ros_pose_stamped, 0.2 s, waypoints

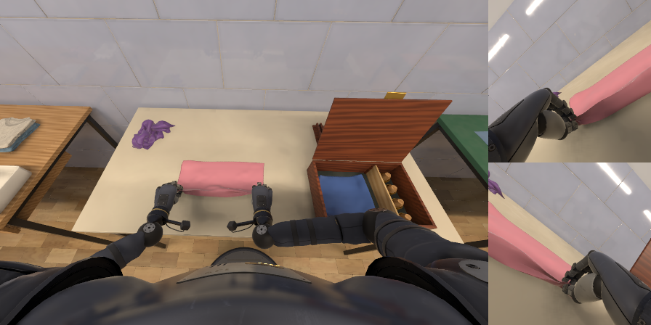R 408 -50 30, 53 -1 -85, 85 -1 53, 0, tips 14 39 124, 22 52 126, 4 52 125, -13 50 122, -28 53 110. L 414 271 31, 53 -1 -85, -85 2 -53, 0, tips 16 -39 125, 21 -54 126, 4 -53 126, -13 -51 122, -28 -53 109. Base. Head 0 57. Camera 120 0 707, 54 0 -84, 0 -100 0
right_pose: {position: {x: 0.4084, y: -0.0498, z: 0.0303}, orientation: {x: 0.686, y: 0.674, z: 0.191, w: 0.196}}
right_gripper: {position: 0.0000}
right_thumb: {thumb_x: 0.0138, thumb_y: 0.0394, thumb_z: 0.1244}
right_index: {index_x: 0.0217, index_y: 0.0520, index_z: 0.1256}
right_middle: {middle_x: 0.0041, middle_y: 0.0524, middle_z: 0.1254}
right_ring: {ring_x: -0.0128, ring_y: 0.0504, ring_z: 0.1217}
right_little: {little_x: -0.0281, little_y: 0.0529, little_z: 0.1096}
left_pose: {position: {x: 0.4138, y: 0.2714, z: 0.0306}, orientation: {x: -0.673, y: 0.686, z: -0.198, w: 0.192}}
left_gripper: {position: 0.0000}
left_thumb: {thumb_x: 0.0160, thumb_y: -0.0391, thumb_z: 0.1251}
left_index: {index_x: 0.0206, index_y: -0.0539, index_z: 0.1260}
left_middle: {middle_x: 0.0038, middle_y: -0.0533, middle_z: 0.1256}
left_ring: {ring_x: -0.0125, ring_y: -0.0511, ring_z: 0.1217}
left_little: {little_x: -0.0279, little_y: -0.0527, little_z: 0.1093}
base: {forward: 0.0000, left: 0.0000, turn_left: 0.000}
head: {pan: -0.001, tilt: 0.999}

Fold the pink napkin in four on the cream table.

right_pose: {position: {x: 0.4084, y: -0.0498, z: 0.0304}, orientation: {x: 0.686, y: 0.674, z: 0.191, w: 0.196}}
right_gripper: {position: 0.0023}
right_thumb: {thumb_x: 0.0152, thumb_y: 0.0389, thumb_z: 0.1245}
right_index: {index_x: 0.0212, index_y: 0.0554, index_z: 0.1256}
right_middle: {middle_x: 0.0042, middle_y: 0.0553, middle_z: 0.1254}
right_ring: {ring_x: -0.0125, ring_y: 0.0554, ring_z: 0.1218}
right_little: {little_x: -0.0270, little_y: 0.0575, little_z: 0.1095}
left_pose: {position: {x: 0.4139, y: 0.2715, z: 0.0308}, orientation: {x: -0.673, y: 0.686, z: -0.198, w: 0.192}}
left_gripper: {position: 0.0022}
left_thumb: {thumb_x: 0.0152, thumb_y: -0.0390, thumb_z: 0.1242}
left_index: {index_x: 0.0214, index_y: -0.0553, index_z: 0.1250}
left_middle: {middle_x: 0.0039, middle_y: -0.0551, middle_z: 0.1255}
left_ring: {ring_x: -0.0126, ring_y: -0.0557, ring_z: 0.1219}
left_little: {little_x: -0.0279, little_y: -0.0571, little_z: 0.1093}
